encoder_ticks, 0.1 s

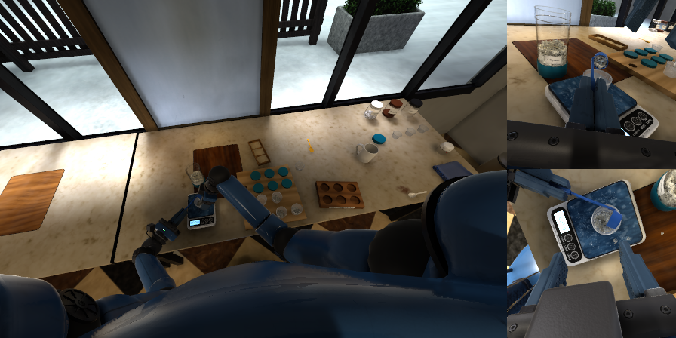R joints -36 15 87 17 -84 -43, 460 139 160, 7 41 -91, 98 -18 0, 66. L joints 43 -3 62 88 -83 59, 445 255 94, 75 -66 -10, -66 -75 -1, 6. Torso joints 770. Base. Head -10 57. Camera 99 -12 922, 53 -10 -84, -18 -98 0
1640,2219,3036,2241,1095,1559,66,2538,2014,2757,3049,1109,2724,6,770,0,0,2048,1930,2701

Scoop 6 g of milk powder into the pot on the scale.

1640,2218,3037,2241,1094,1559,66,2540,2027,2716,3068,1096,2697,0,770,0,0,2048,1930,2700
